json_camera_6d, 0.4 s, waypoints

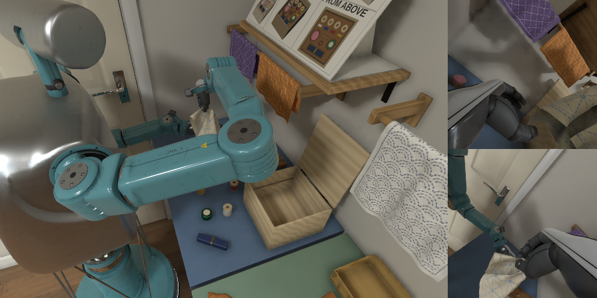R -62 -130 862, -5 69 73, -31 -70 64, 0, tips 16 46 121, 21 57 125, 4 54 123. L -28 -47 1023, 58 55 -60, -81 38 -44, 48, tips 15 -16 125, 21 -78 125, 4 -79 125. Base. Camera 807, 2 -75 -67
{"right": {"position": [-0.062, -0.130, 0.862], "rotation": [-0.950, 0.195, -0.245, -0.310, -0.701, 0.642], "gripper": 0.000, "thumb": [0.016, 0.046, 0.121], "index": [0.021, 0.057, 0.125], "middle": [0.004, 0.054, 0.123]}, "left": {"position": [-0.028, -0.047, 1.023], "rotation": [0.014, -0.749, -0.662, -0.814, 0.375, -0.443], "gripper": 0.048, "thumb": [0.015, -0.016, 0.125], "index": [0.021, -0.078, 0.125], "middle": [0.004, -0.079, 0.125]}, "base": [0.000, 0.000, 0.000]}

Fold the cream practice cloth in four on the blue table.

{"right": {"position": [-0.062, -0.130, 0.862], "rotation": [-0.949, 0.196, -0.246, -0.311, -0.701, 0.642], "gripper": 0.000, "thumb": [0.020, 0.073, 0.105], "index": [0.020, 0.034, 0.113], "middle": [0.004, 0.046, 0.119]}, "left": {"position": [-0.025, -0.045, 1.021], "rotation": [0.015, -0.749, -0.663, -0.814, 0.376, -0.443], "gripper": 0.050, "thumb": [0.015, -0.015, 0.125], "index": [0.021, -0.079, 0.125], "middle": [0.004, -0.079, 0.125]}, "base": [0.000, 0.000, 0.000]}
